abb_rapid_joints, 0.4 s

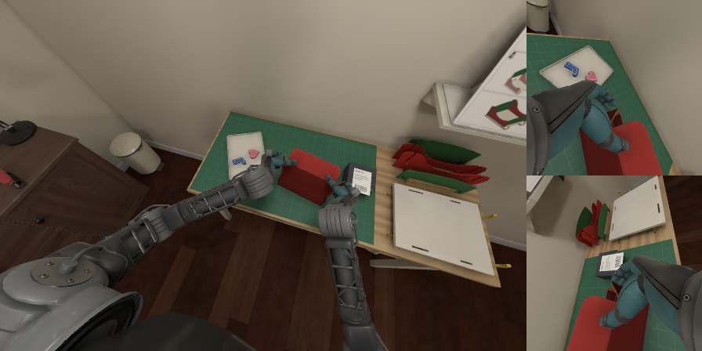R joints 11 12 -34 116 -18 -82 145, 561 -90 204, 77 47 -42, 23 -83 -51, 72, tips 15 4 125, 24 90 126, 6 90 125, -10 40 66. L joints 16 26 -38 118 -5 -78 149, 567 113 206, 72 -55 -42, -32 -80 51, 71, tips 15 -3 124, 24 -90 126, 7 -90 125, -10 -40 66. Torso joints 427. Base. Camera 216 28 771, 39 20 -90, 46 -89 0
T_ROB_R: MoveAbsJ [11.0,11.6,-34.0,116.2,-18.3,-82.5,144.7], vmax, fine, tool0;
T_ROB_R: g_MoveTo 71.6;
T_ROB_R: Set_thumb [14.9,3.5,124.5];
T_ROB_R: Set_index [24.1,90.3,125.8];
T_ROB_R: Set_middle [6.3,90.1,125.2];
T_ROB_R: Set_ring [-10.3,39.8,66.3];
T_ROB_L: MoveAbsJ [16.4,25.9,-37.6,118.3,-4.7,-78.4,149.3], vmax, fine, tool0;
T_ROB_L: g_MoveTo 71.4;
T_ROB_L: Set_thumb [14.9,-3.5,124.4];
T_ROB_L: Set_index [23.5,-89.8,125.8];
T_ROB_L: Set_middle [6.6,-90.0,125.1];
T_ROB_L: Set_ring [-10.4,-40.3,66.3];
Set_torso [427.3];
Set_base [0.0,0.0,0.0];

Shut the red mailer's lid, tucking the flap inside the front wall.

T_ROB_R: MoveAbsJ [14.3,10.1,-34.9,112.0,-16.0,-81.5,142.8], vmax, fine, tool0;
T_ROB_R: g_MoveTo 72.0;
T_ROB_R: Set_thumb [14.8,3.2,124.5];
T_ROB_R: Set_index [24.2,90.4,125.8];
T_ROB_R: Set_middle [6.3,90.2,125.3];
T_ROB_R: Set_ring [-10.3,39.9,66.7];
T_ROB_L: MoveAbsJ [19.2,23.7,-38.8,114.4,-3.0,-77.3,146.9], vmax, fine, tool0;
T_ROB_L: g_MoveTo 70.6;
T_ROB_L: Set_thumb [14.8,-3.8,124.4];
T_ROB_L: Set_index [23.5,-89.2,125.3];
T_ROB_L: Set_middle [6.6,-89.7,125.1];
T_ROB_L: Set_ring [-9.9,-40.3,66.2];
Set_base [0.0,0.1,0.0];
